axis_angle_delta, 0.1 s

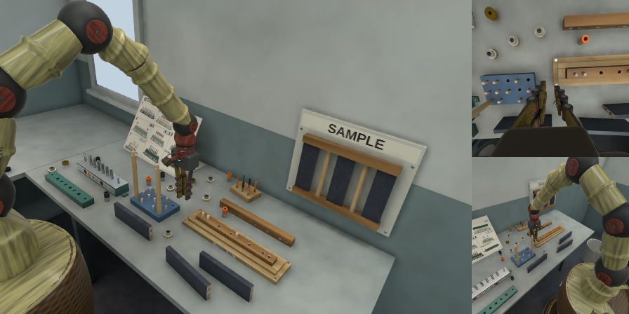R 574 -150 123, 0 -1 -100, -20 -98 1, 18. Base. Camera -218 -688 812, 80 35 -48, 44 -89 9

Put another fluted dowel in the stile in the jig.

position: 0.2 6.0 0.0; rotation: 0.99 -0.02 0.12 0.5
base: 0.0 0.0 0.0
